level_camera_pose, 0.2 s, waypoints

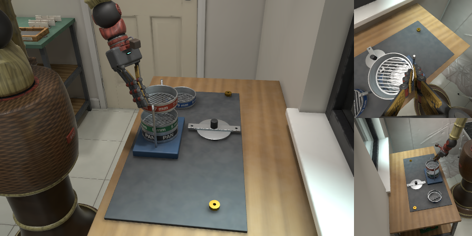R -118 515 844, 35 87 -36, -68 -3 -73, 2. Base. Camera 709, -1 57 82, 100 3 0
R471629461535587464432497427002 B500500500

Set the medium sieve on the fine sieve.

R470637461535587464432498427000
